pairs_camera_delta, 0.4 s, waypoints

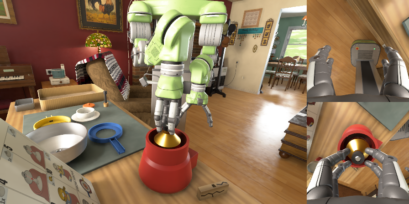R 43 68 457, -3 94 34, 32 -32 89, 34, tips 19 -25 147, 18 25 146, -18 25 147, -18 -25 147. L 187 89 720, -4 94 34, -99 -8 11, 126, tips 18 74 147, 18 -74 147, -18 -74 147, -18 74 147. Base. Camera 395, 4 -94 -34

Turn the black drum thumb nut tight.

R: position x=+1 y=+0 z=+0 rotation rx=+1.6 ry=-44.9 rz=-16.4 grip=-12 thumb thumb_x=+0 thumb_y=+7 thumb_z=+0 index index_x=+0 index_y=-6 index_z=+0 middle middle_x=+0 middle_y=-7 middle_z=+0 ring ring_x=+0 ring_y=+7 ring_z=+0 | L: position x=+0 y=+0 z=+0 | base forward=+0 left=+0 turn_left=+0.0
